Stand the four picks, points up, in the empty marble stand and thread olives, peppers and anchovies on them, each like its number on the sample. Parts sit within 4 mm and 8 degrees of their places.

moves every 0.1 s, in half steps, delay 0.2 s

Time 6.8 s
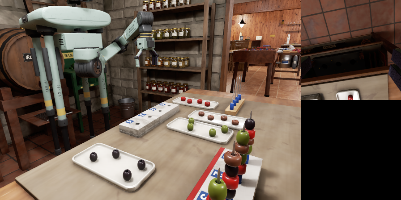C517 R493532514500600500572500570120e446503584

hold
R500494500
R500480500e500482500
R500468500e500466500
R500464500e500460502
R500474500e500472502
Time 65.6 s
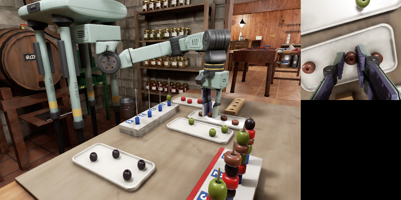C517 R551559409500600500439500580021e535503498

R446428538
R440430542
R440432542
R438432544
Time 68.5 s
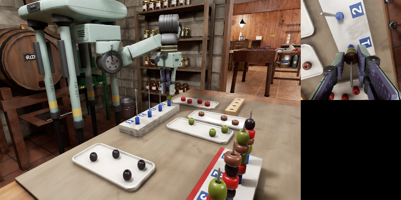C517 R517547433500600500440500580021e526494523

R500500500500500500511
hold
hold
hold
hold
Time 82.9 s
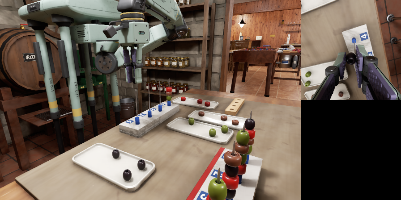C517 R490524393500600499440501580016e529485476

R562490594
R558490592
R558494592e486502604
R558500588e480500602
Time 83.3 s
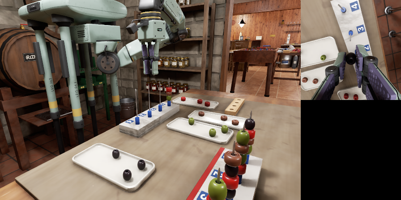C517 R502522411500600499439501580016e531488492

R550510576e480506588
R538522558e476498572
R522528534e480496546
R510524516
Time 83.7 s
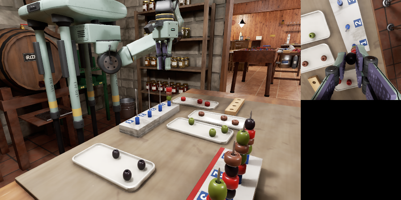C517 R514521429500600499440501580016e528490514

R504514504
hold
R500500500
hold
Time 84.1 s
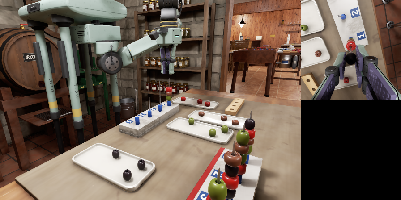C517 R517526433500600500440500580016e525491520

R500502500
R500508500
R500518500
R500524500
R500528500
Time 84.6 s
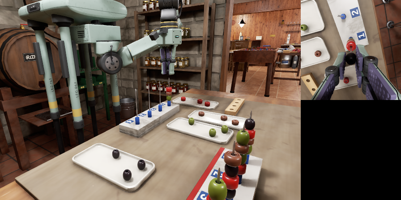C517 R517527433500600500440500580016e525492520

R500536500
R500542500
R500536500
R500526502
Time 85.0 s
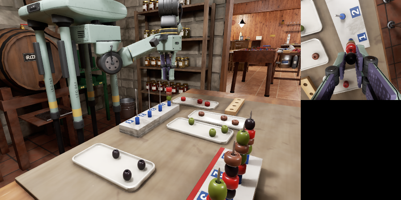C517 R517533433500600500440500580016e526494521

R500512500
hold
hold
hold
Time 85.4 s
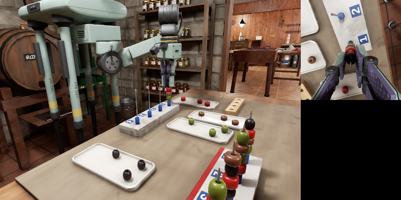C517 R517539434500600500439500580016e527497522

R500500500500500500512
hold
hold
hold
hold
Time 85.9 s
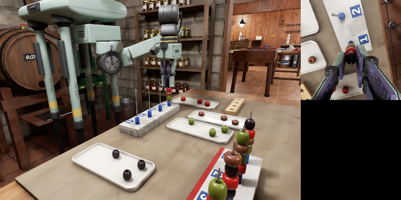C517 R517539433500600500439500580020e527497522

hold
R500492502
R502480502
R510466506500498500500
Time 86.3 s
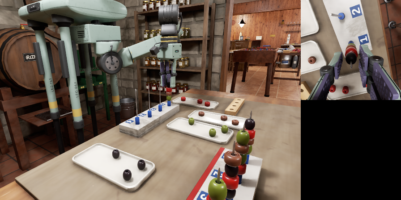C517 R517539433500600500439500580028e527497522

R526452514500492500500
R548458528500486500504
R568480542500482500500
R580508550500478500500e474494546
